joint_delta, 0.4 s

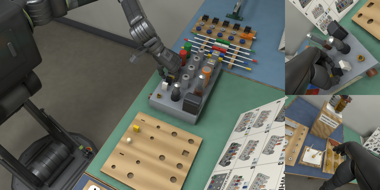R joints 112 75 -86 116 -105 85 -128, 443 -352 248, 0 0 -100, 98 -19 0, 96, tips 15 -12 123, 21 106 124, 4 106 125, -13 107 122, -28 104 102. L joints 90 73 -95 113 52 -66 51, 480 378 76, -2 17 -98, -100 -8 0, 15, tips 16 -26 124, 15 -68 125, 6 -43 71, -10 -41 64, -22 -40 57. Torso joints 305. Base. Camera 773 -259 807, -35 54 -77, 84 54 -1

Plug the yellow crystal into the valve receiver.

L516505514506521479485500t499500500i500500500m500500502r500500503l500500501
